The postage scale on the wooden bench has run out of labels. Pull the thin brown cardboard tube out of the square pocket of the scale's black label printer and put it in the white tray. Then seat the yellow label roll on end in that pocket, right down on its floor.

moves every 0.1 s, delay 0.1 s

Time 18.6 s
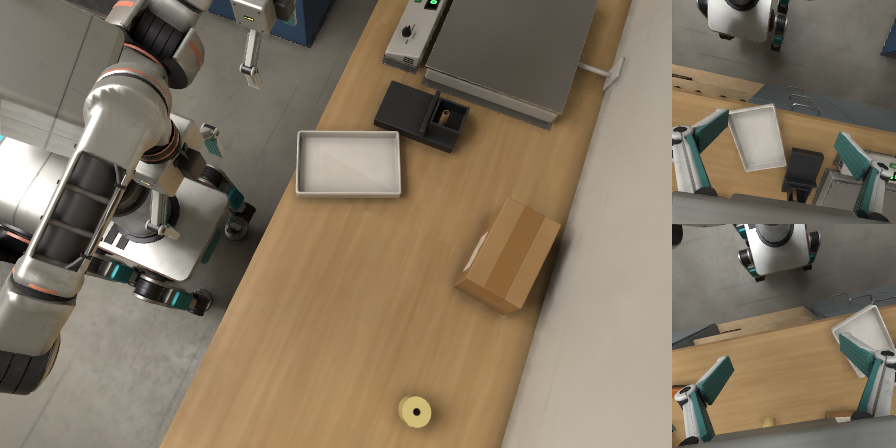C573 R445690322500600500539500592144e402657258 L473700397500600500539500592144e463669474

hold
R505502495499500499500
R512505488498500498500
R522510478497501496500
R530514470497501494500
R538517462496501492500
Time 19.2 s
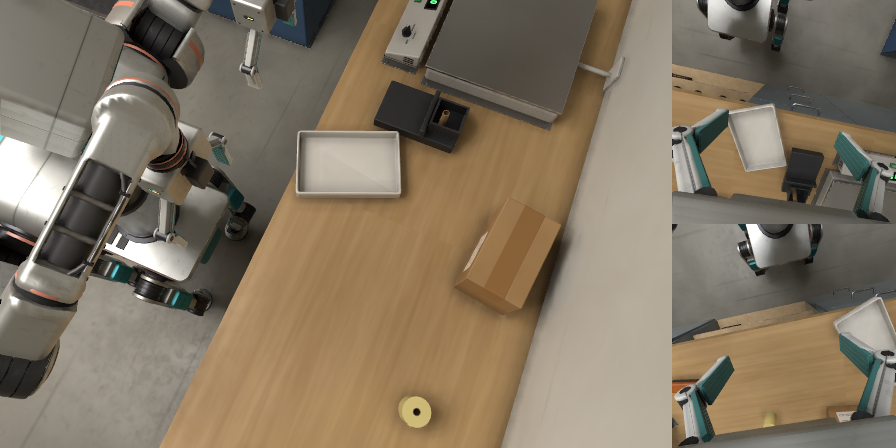C573 R450692318503600498540501592144e402658257 L473700398500600500539500592144e463669474

R544520457495501491500
R549522453494502491500 L506502499500500499500
R551523452494503491500 L515505498499499498500
R552524452495503491500 L528509496499498497500
R551524452495503491460e509522483 L539512495498497496500
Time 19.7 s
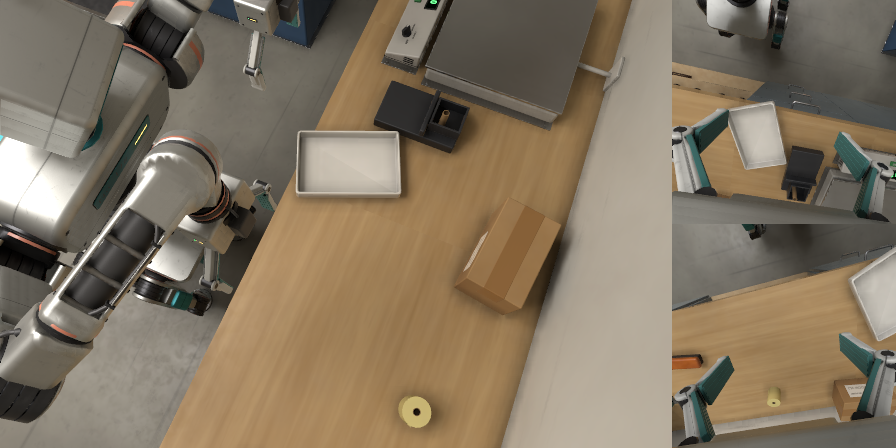C573 R469700300514599491542502591144e403663250 L476701397501600499539500592144e463669474

R551524453495503491460 L549515494498497494500
R551524453495503491460 L558517494497497493500
R552524453496503491460 L563518494497496492500
R552523452496503491500 L566518494497496491460
R551523452496503491500 L567519493497496491460
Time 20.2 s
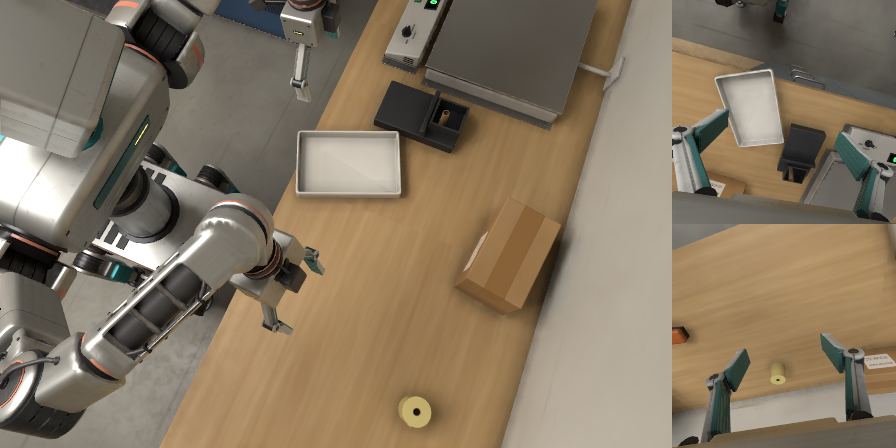C573 R490710280525595484546502589104e407671244 L498708395509600496534500594144e468673472

R551524452496504491500 L567519493498496491460
R551524453496503491500 L567519494498496491460
R551525453496503491500 L567518495498496491460
R551526453495503490500e517529497 L567519496497496491460
R550527454495503490500e518532498 L567520496497496491474
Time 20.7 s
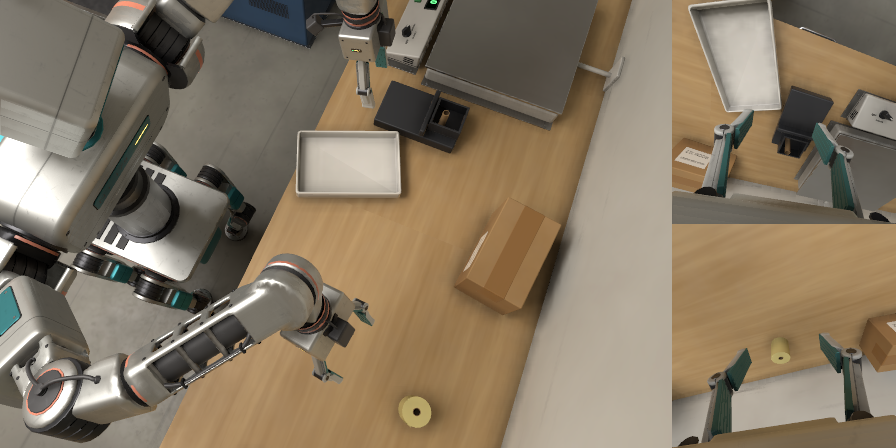C573 R511721260535591478551501586101e413681242 L526715392521598494529500596076e475678468

R550529455495503490500 L566521496498496491500
R548530455495503490500 L565522496498496491500
R545530458495502491500 L559521497498497492500
R540528463495502491500 L552520497498497493500
R532524471496501492500 L542517498498497494500
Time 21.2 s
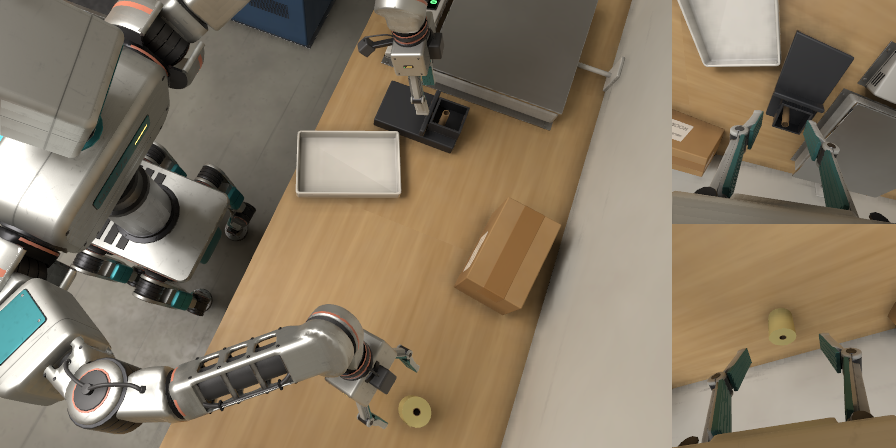C573 R530732242544585471554501584101e420694243 L550724391530595493524500597062e482684461

R525519478497501493500 L532514498499498495500
R516513486498501495500 L521510498499499496500
L511505499
hold
R501500499
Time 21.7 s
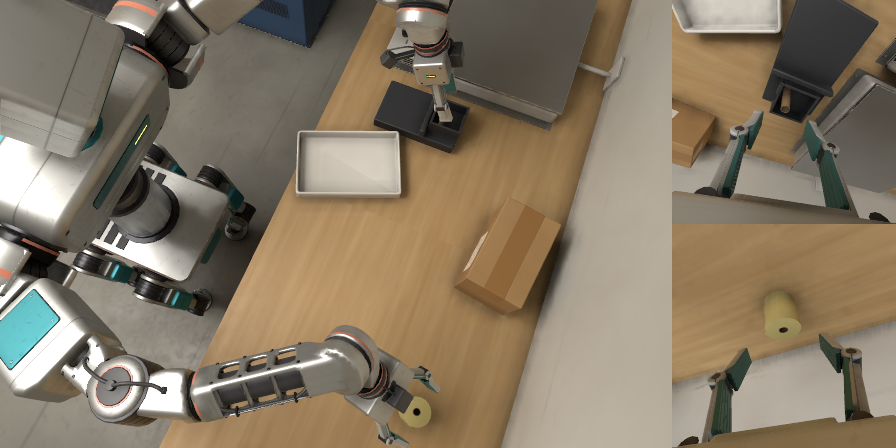C573 R540739233550580466556500583101e424701244 L563729390536593492521500598062e485688457

hold
hold
R501508501 L500509500
R500515501 L500516499
R500524501 L499526499
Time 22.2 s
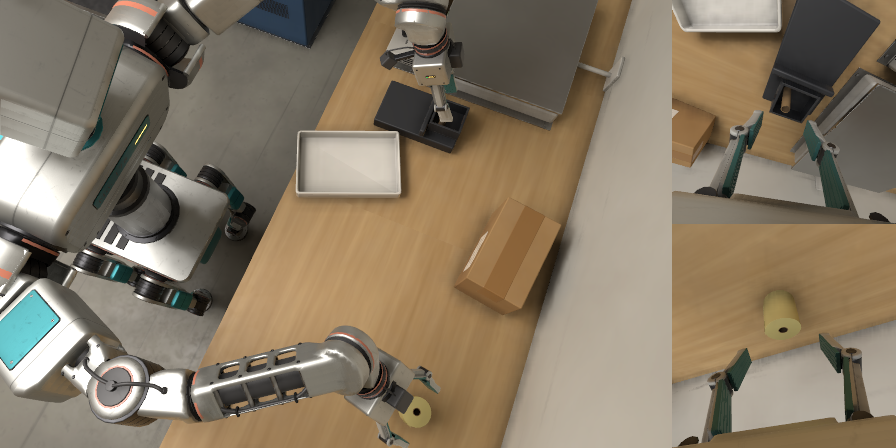C573 R540740233551579466556500583100e424701244 L563730390537593492521500598062e485688458

R501529501500500500474 L500530498500500500470
R501525502 L500527499
R500519502 L499521499
R500511501 L499512500
hold
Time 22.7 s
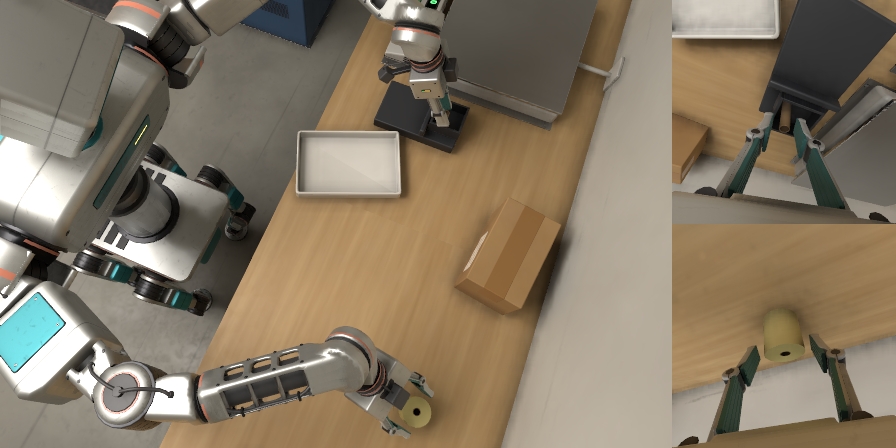C573 R540750234551579466556500583075e424706242 L563741390537593492521500598032e487693460

hold
R500501500500500500474 L500501500500500500480
hold
hold
hold
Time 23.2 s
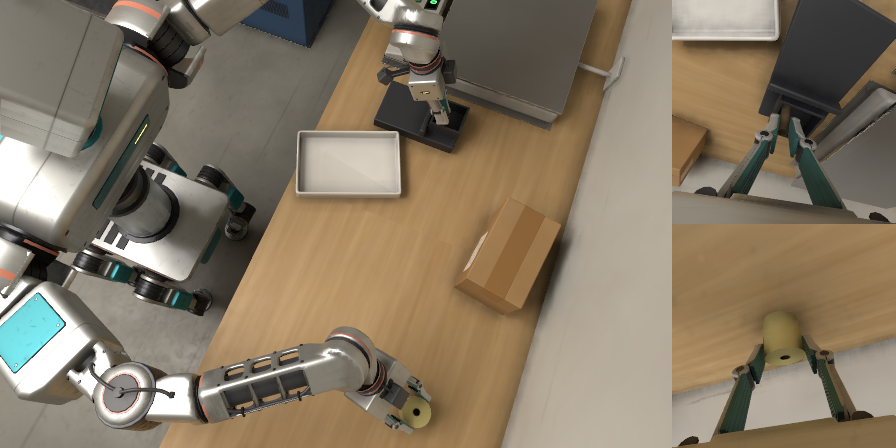C573 R540751234551579466556500583055e424707242 L563742390537593492521500598015e487694460

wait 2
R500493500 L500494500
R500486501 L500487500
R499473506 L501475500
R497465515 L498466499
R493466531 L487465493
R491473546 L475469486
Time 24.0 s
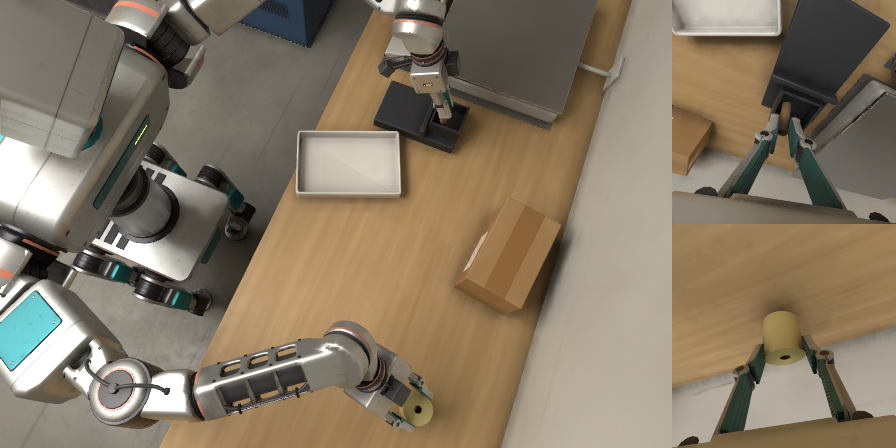C573 R539742237551579466556500583055e424703243 L563733389537593492521500598015e486691459

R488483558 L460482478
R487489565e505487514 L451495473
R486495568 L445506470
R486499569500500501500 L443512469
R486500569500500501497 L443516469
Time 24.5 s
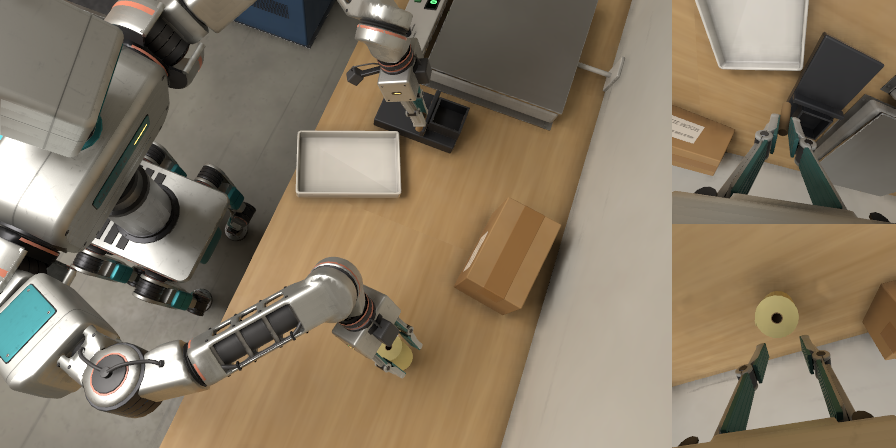C573 R534736261551579466556500583049e425696248 L545729380537592492521499598015e484685459

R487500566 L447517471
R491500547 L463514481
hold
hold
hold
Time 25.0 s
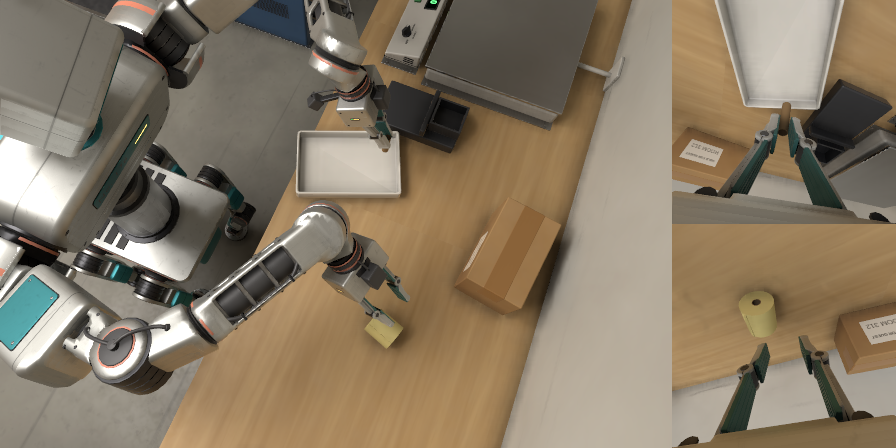C573 R530737282550579466556500583046e428692257 L529734371537592493521499598015e484685457

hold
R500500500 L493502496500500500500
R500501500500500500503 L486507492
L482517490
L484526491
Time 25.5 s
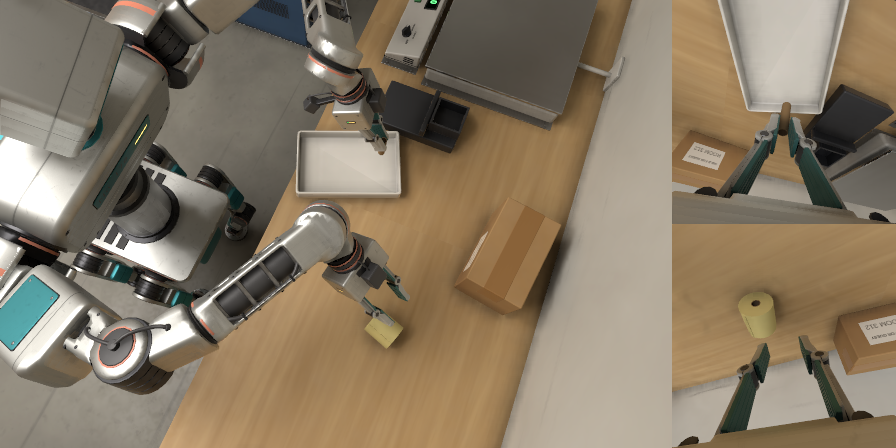C573 R530737282550579466556500583046e428692257 L526735369537593492521500598015e484685456

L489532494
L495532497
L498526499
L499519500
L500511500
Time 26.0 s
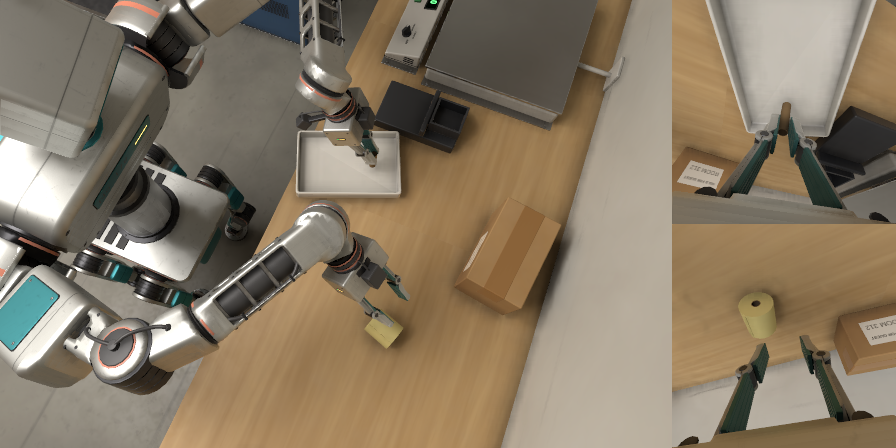C573 R530737282550579466556500583049e428692257 L522747367537593493521499598015e487689456

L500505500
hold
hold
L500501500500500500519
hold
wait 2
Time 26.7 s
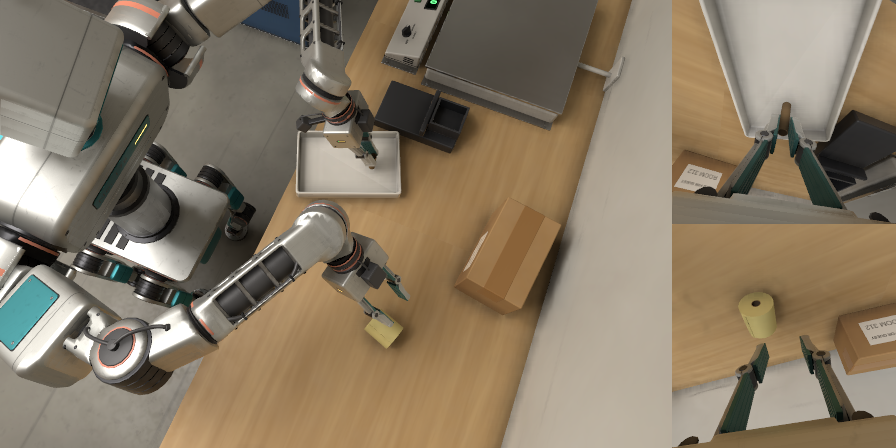C573 R530737282550579466556500583049e428692257 L522749367537592492521499598015e487691456

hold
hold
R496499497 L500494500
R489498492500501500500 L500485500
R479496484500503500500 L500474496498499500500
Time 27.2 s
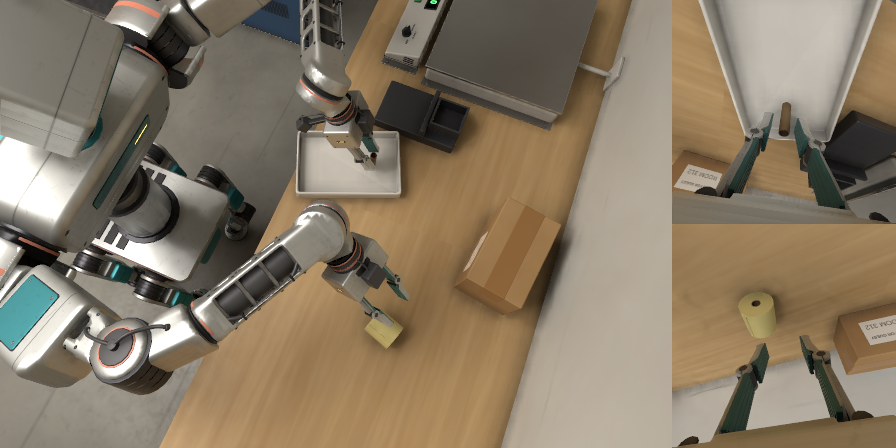C573 R530737282550579466556500583049e428692257 L522749367537593492521499598034e487691456

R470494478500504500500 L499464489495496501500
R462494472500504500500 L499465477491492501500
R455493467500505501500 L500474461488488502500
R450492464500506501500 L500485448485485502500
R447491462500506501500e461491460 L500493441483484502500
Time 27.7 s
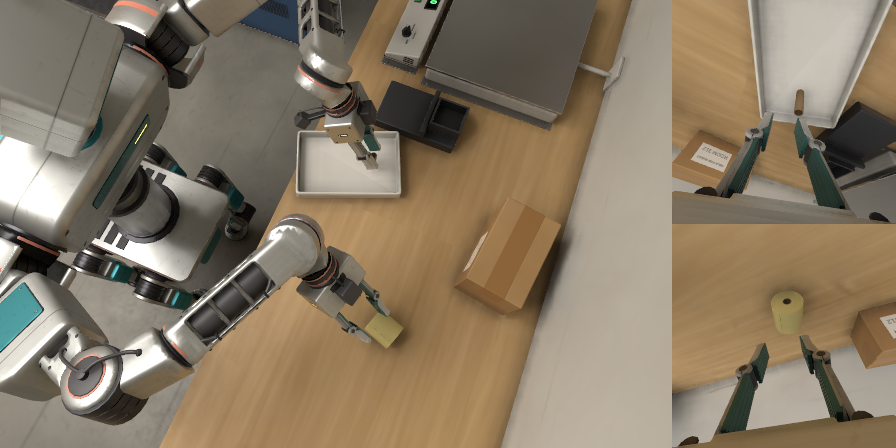C573 R518734273549579463560500580049e419688245 L522737361537592487514508599034e487686452

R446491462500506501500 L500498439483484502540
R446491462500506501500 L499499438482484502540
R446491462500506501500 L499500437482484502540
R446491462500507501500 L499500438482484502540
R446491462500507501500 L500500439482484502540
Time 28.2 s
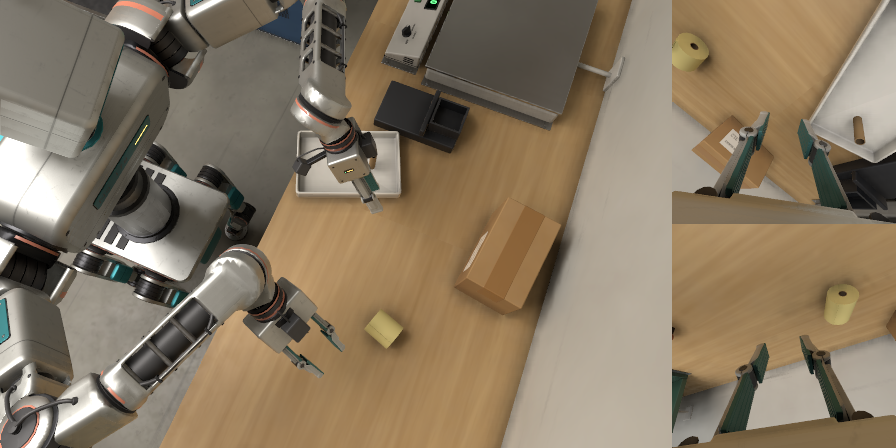C573 R496731257546579459566500575049e401684229 L522735336538589475490531594057e492689436

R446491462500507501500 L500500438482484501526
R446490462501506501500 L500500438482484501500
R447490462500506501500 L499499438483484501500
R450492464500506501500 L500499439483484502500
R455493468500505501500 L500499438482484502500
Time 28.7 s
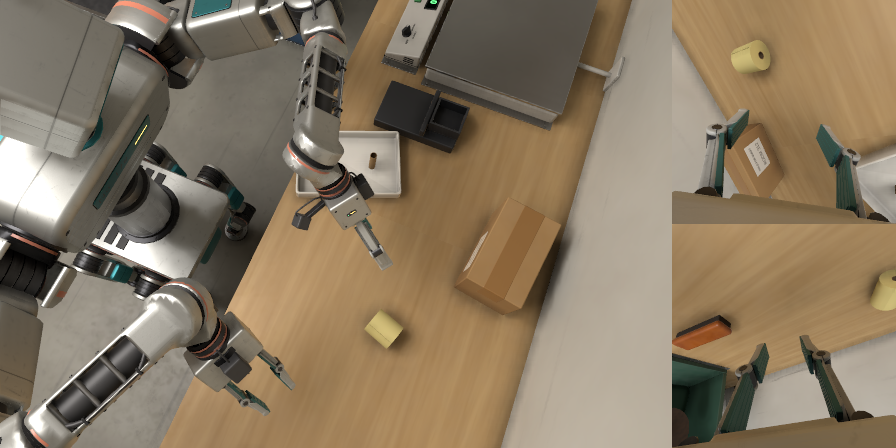C573 R475727243543579456572500570049e380683217 L522735312543583464470550581100e493694417

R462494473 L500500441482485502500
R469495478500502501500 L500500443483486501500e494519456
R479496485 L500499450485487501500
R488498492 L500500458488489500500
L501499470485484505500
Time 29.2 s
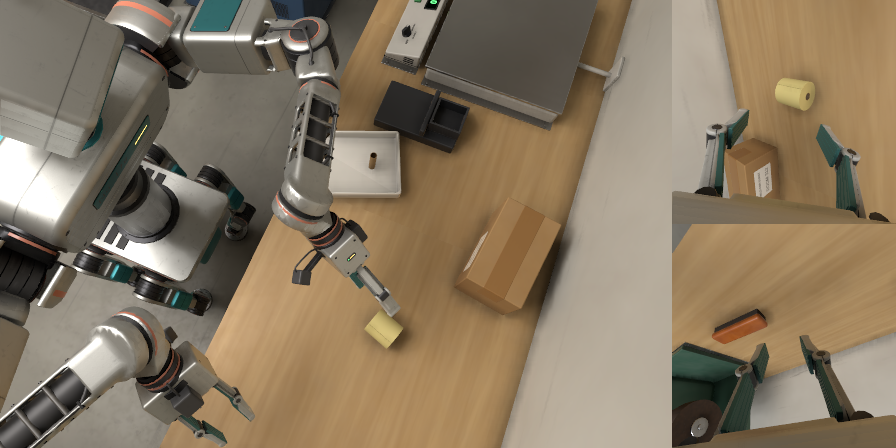C573 R458724230540579454575500566049e364686212 L522735285550574455451567556100e491701398

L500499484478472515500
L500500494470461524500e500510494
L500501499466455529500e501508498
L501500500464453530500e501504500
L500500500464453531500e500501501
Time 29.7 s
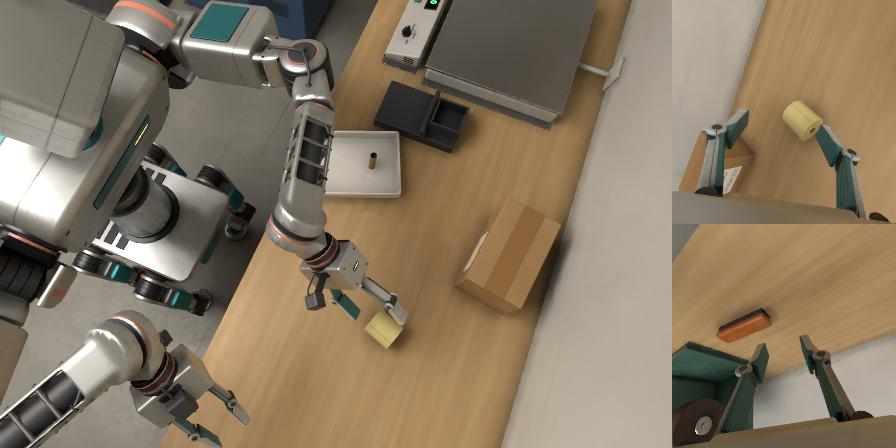C573 R456724229540579454575500566049e362686211 L522735278553571454422563507100e489705391

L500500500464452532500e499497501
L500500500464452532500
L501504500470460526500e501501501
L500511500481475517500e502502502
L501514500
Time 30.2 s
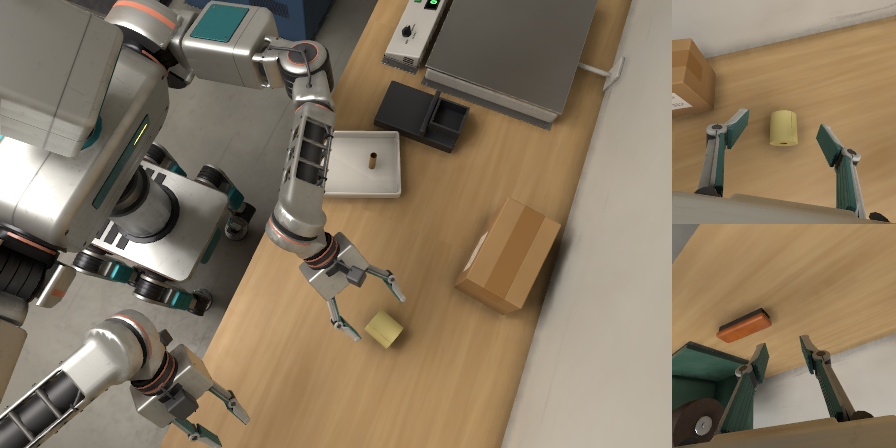C573 R456724229540579454575501566049e363686211 L522735278553571453427510432100e489706391

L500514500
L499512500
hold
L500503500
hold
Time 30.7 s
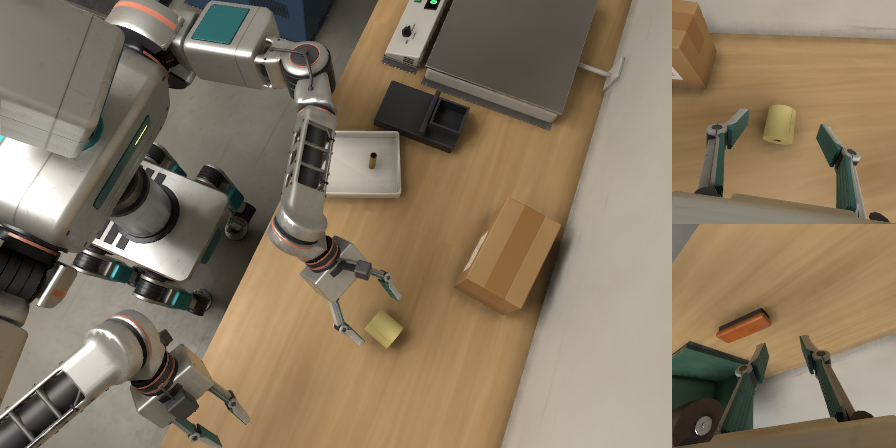C573 R456724229540579454575500566049e363686211 L522740278553571453434500425100e490707391

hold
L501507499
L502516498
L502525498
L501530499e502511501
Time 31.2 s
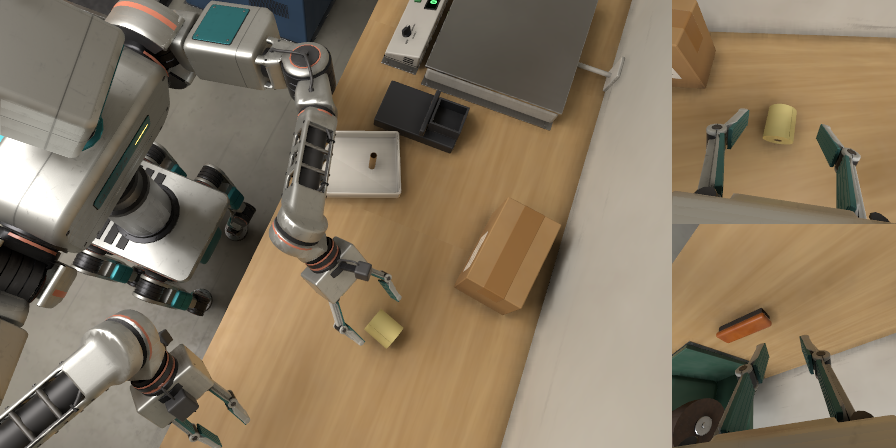C573 R456724229540579454575500566049e363686211 L522742277553571453434500425100e490708391

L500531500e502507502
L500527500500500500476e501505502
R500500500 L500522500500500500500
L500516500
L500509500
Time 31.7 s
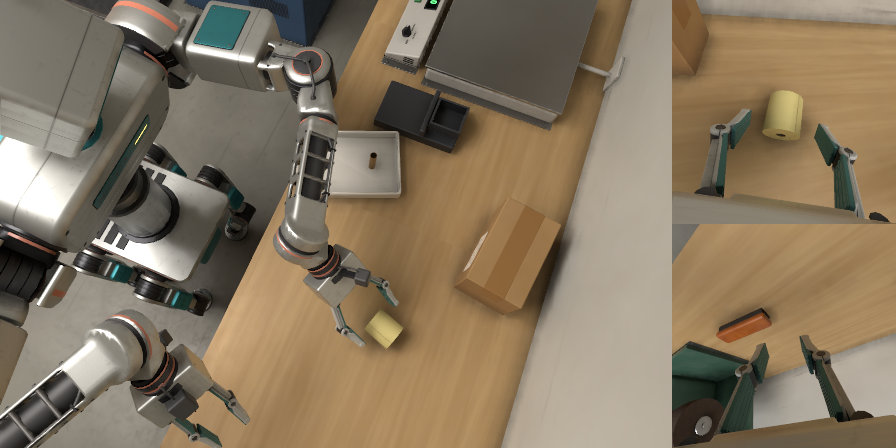C573 R456724229540579454575500566049e362686211 L523754277553571454434500425085e491712392

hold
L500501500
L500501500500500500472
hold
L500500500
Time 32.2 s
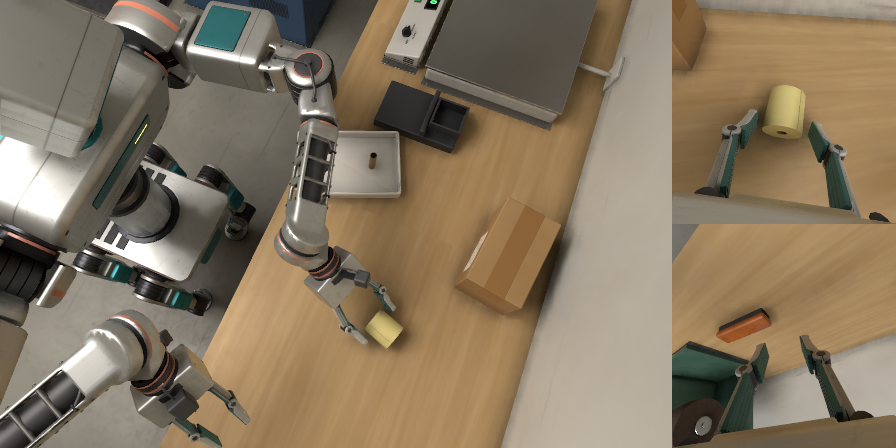C573 R456724229540579454575500566049e363686211 L523756277553571453434500425076e491713392

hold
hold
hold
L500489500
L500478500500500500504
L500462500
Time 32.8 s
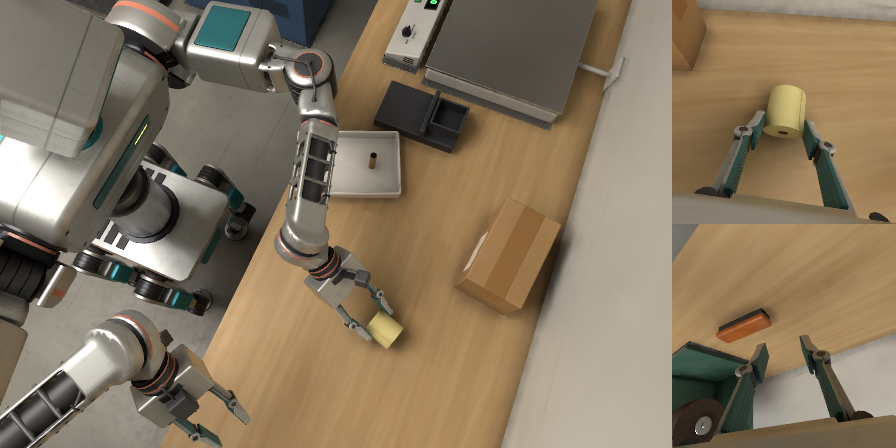C573 R457724229540579454575501566049e363686211 L523755277553571453434500425055e491713392

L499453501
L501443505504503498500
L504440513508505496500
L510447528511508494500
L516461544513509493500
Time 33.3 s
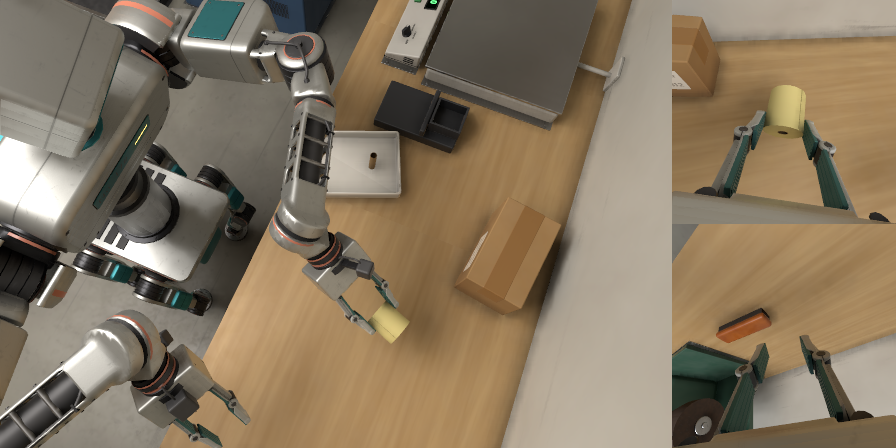C573 R457724229540579454575501566049e363686211 L523736279553572455432504427055e489701392

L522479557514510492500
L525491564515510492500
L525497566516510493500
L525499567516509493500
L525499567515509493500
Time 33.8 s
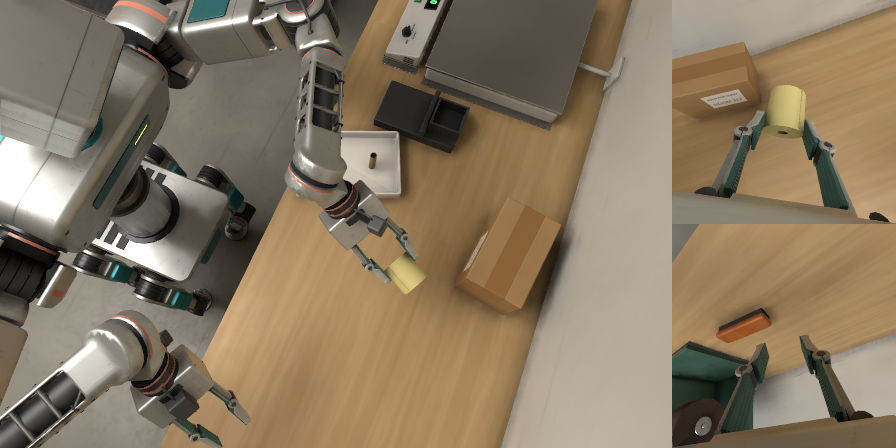C573 R456724229540579454575500566049e362686211 L532726301555574461424525440055e491691409

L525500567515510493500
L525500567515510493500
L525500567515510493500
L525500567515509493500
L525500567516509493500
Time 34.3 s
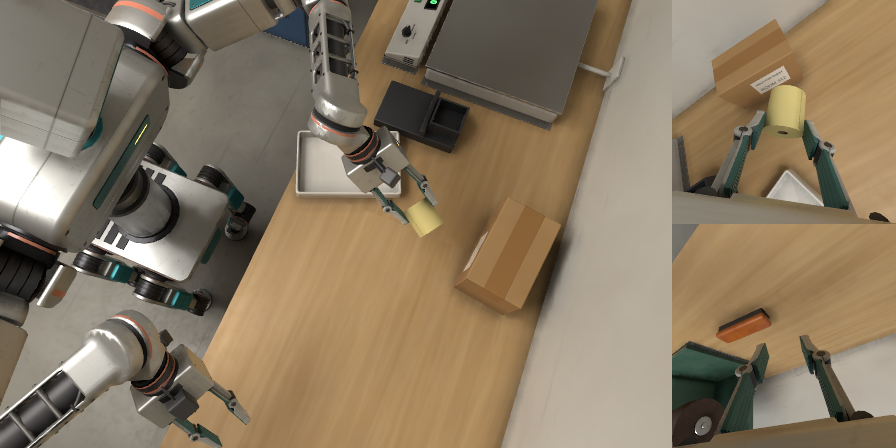C573 R456724229540579454575500566049e362686211 L543726332559575470420547461055e492689432

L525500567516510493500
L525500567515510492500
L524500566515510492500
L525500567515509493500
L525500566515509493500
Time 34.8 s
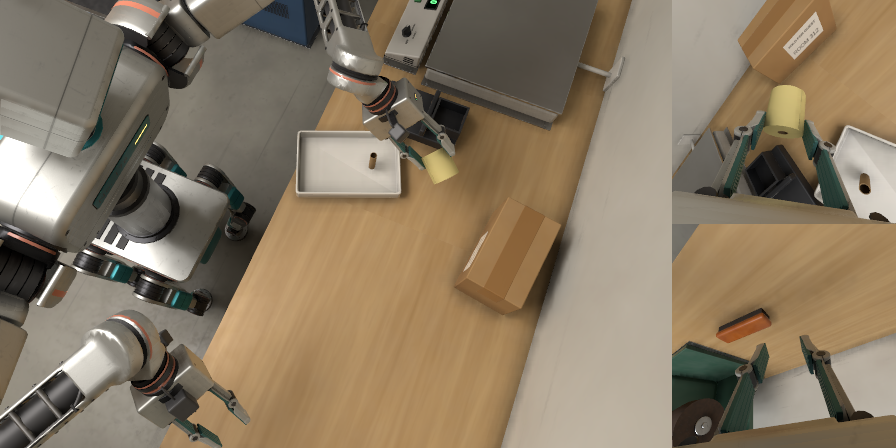C573 R456724229540579454575500566049e362686211 L554726360563574477423561485055e488689452

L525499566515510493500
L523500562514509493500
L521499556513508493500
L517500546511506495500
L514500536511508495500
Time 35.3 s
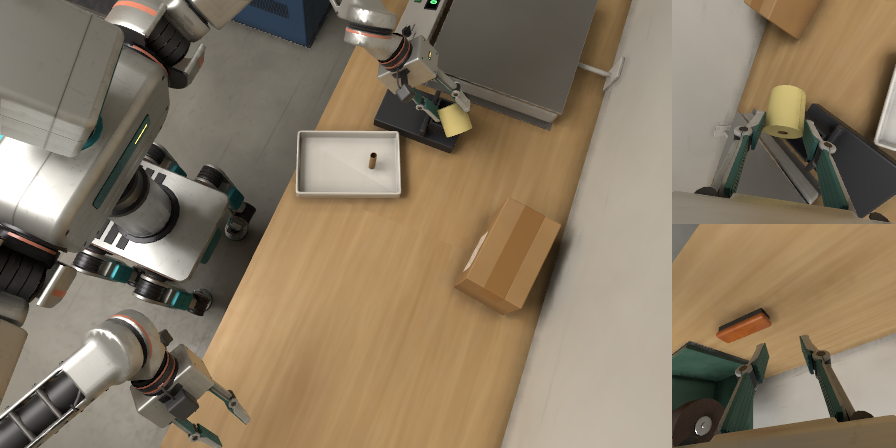C573 R456724229540579454575500566049e362686211 L563726383567572483428569506055e482693469

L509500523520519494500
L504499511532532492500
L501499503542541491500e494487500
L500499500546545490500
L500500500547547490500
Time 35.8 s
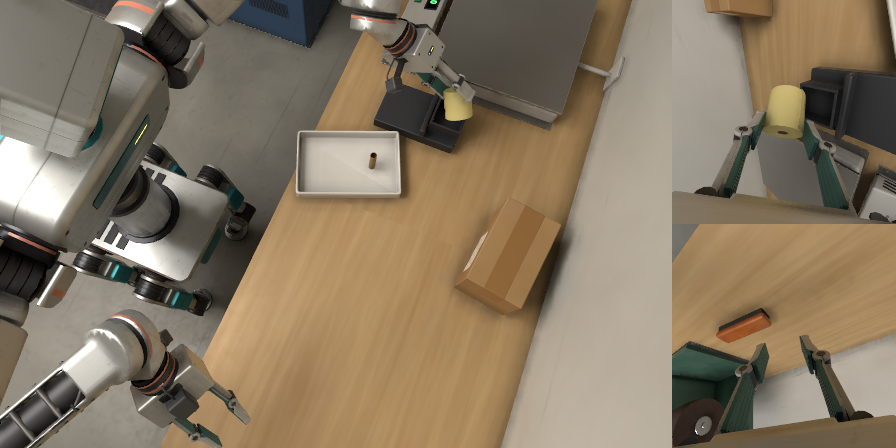C573 R456724229540579454575500566049e363686211 L566726393569571485444566550055e478693475

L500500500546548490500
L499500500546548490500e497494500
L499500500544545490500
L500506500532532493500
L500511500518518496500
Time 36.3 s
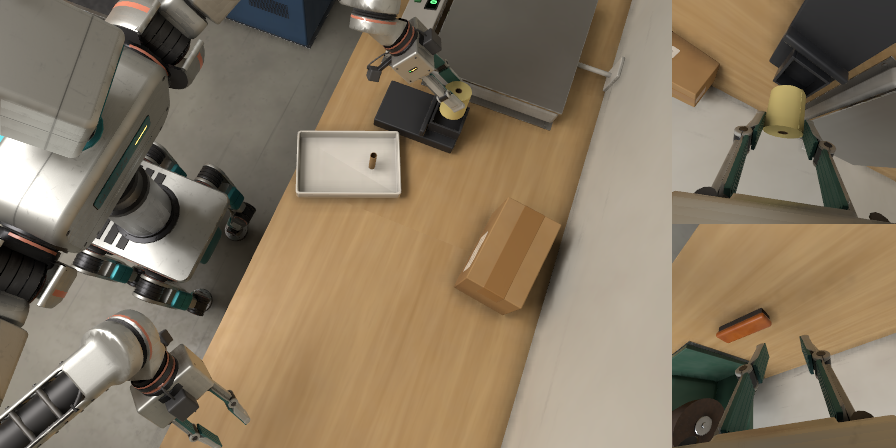C573 R456724229540579454575500566049e363686211 L566726393569571485505516599055e477689475

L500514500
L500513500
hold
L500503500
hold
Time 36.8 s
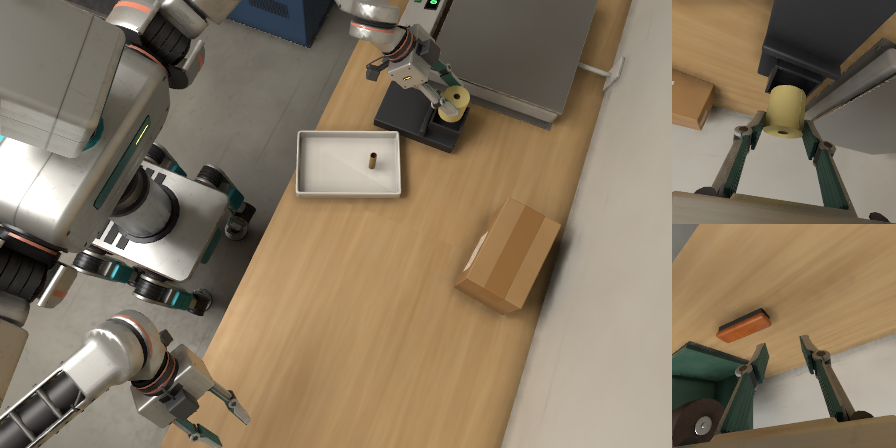C573 R457724229540579454575501566049e363686211 L566731393569571485521500598055e477689475

hold
L501504501
L501508501
L501513501
L501516501
L501518501
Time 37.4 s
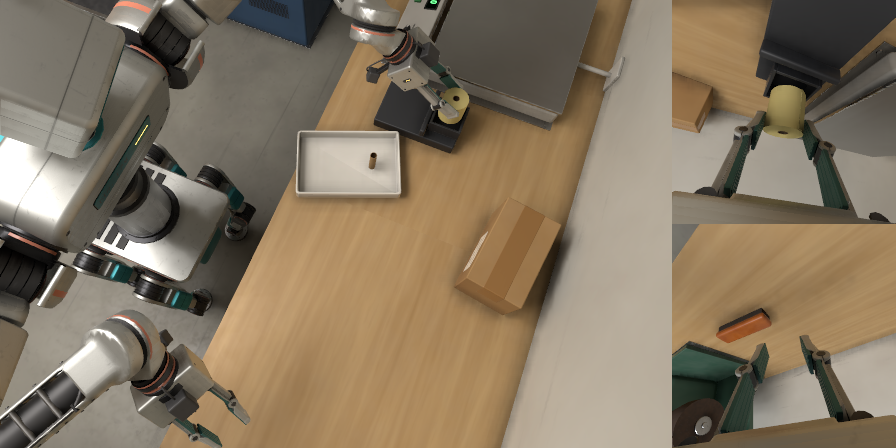C573 R456724229540579454575500566049e363686211 L567734393569571485521500598055e477691475

L500518500
L500517500
L500515500
L500512500
L500510500
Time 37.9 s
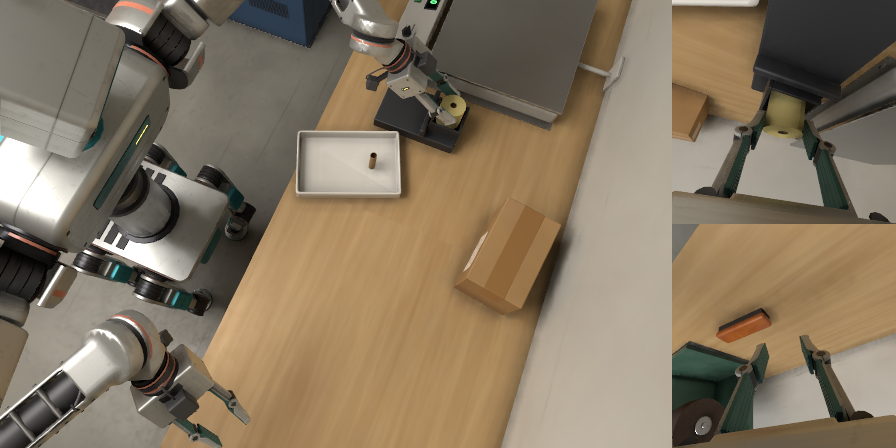C573 R456724229540579454575500566049e363686211 L567741394569571485521500598055e478694476

hold
hold
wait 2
L500501500500500501517
hold
hold
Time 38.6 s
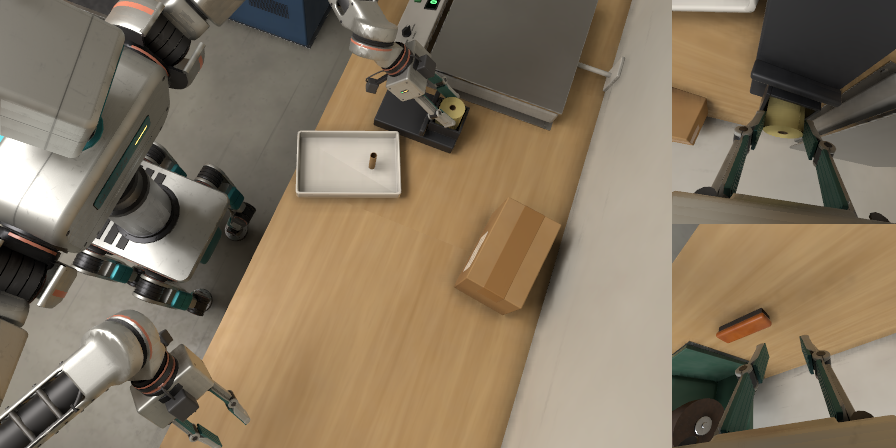C573 R456724229540579454575500566049e363686211 L567743394569570485521500598055e478694476

L500500500
L500498500
L500489500
L499478500500500499524
L496463501
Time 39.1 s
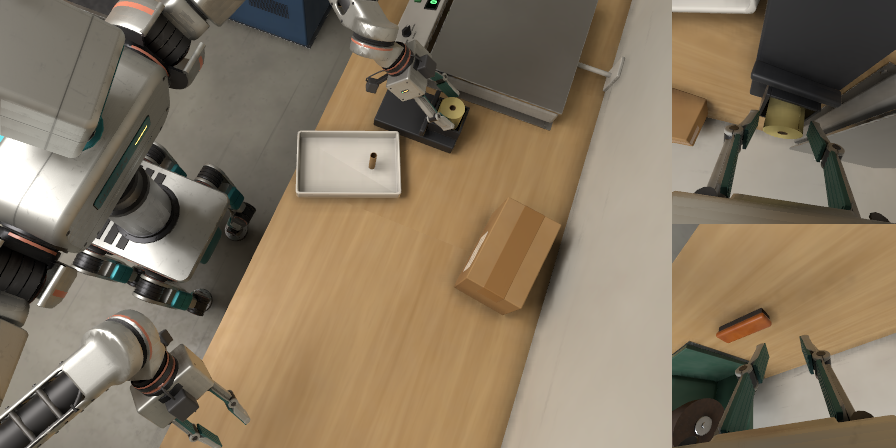C573 R456724229540579454575501566049e363686211 L567742394569571485521500598072e478694476

L491455502
L482453504
L475459505
L473468506e489492509
L477476505e492498509
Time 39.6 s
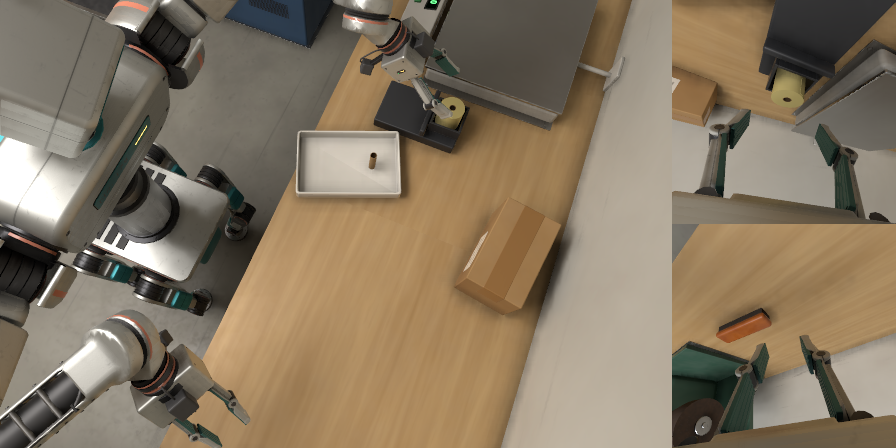C573 R456724229540579454575501566049e363686211 L562725395569570485521500598096e475689477

L486486503e497503506
L493494502
hold
hold
hold
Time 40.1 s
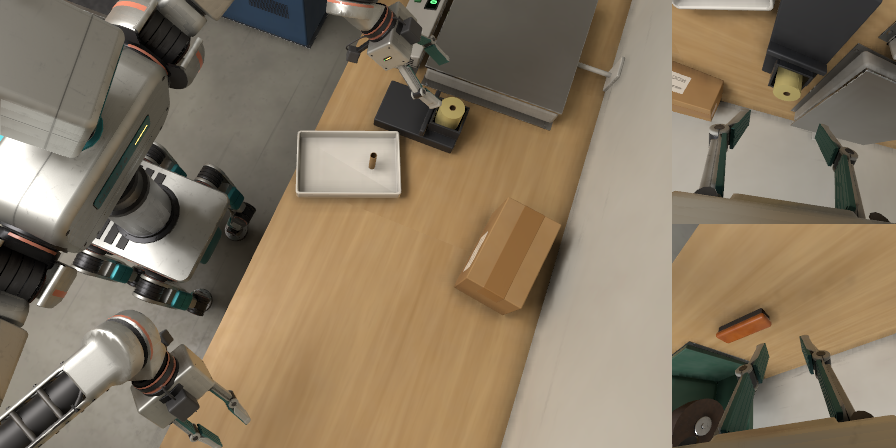C573 R457724229540579454575501566049e363686211 L556719396569570485521500598096e473689480

hold
hold
hold
hold
hold
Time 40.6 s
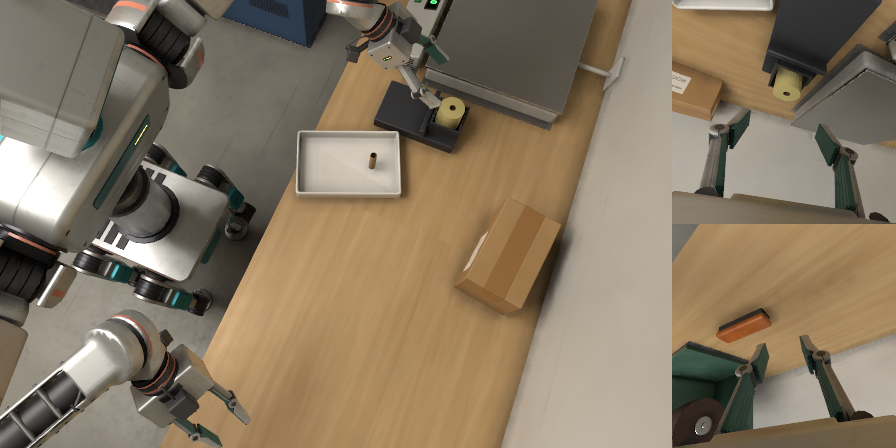C573 R456724229540579454575501566049e363686211 L556719396569570485521500598096e473689480

hold
hold
hold
hold
hold
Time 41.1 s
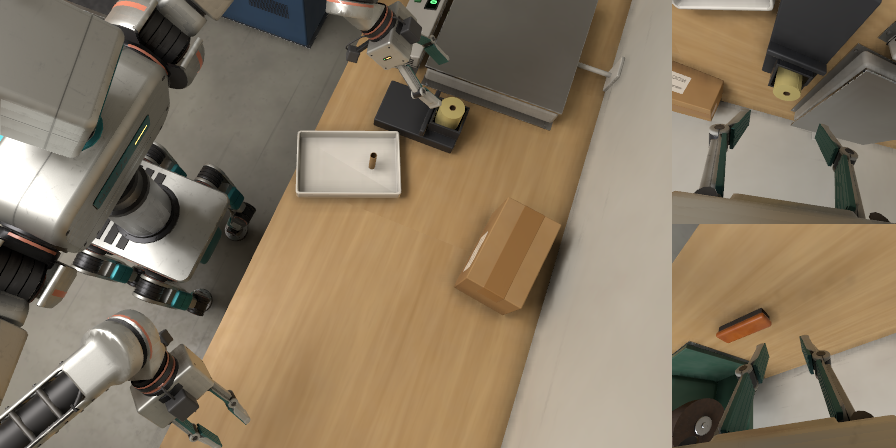C573 R456724229540579454575500566049e363686211 L556719396569570485521500598096e473689480

done
